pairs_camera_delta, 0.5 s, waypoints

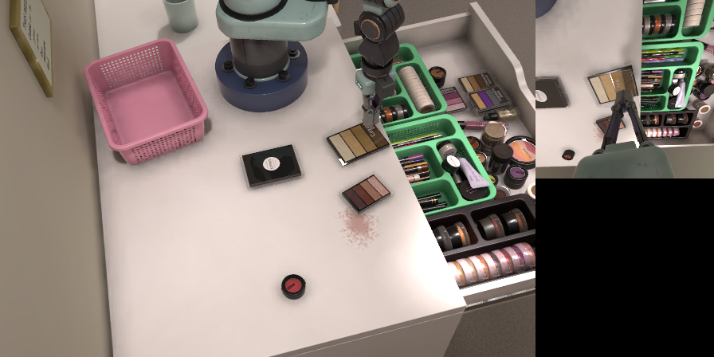R 168 -101 973, 7 57 82, 90 -39 19, 0. Camera 799, -8 -58 -81

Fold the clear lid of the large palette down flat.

position x=+10 y=+17 z=+31 rotation rx=-1.2 ry=+0.6 rz=-0.3
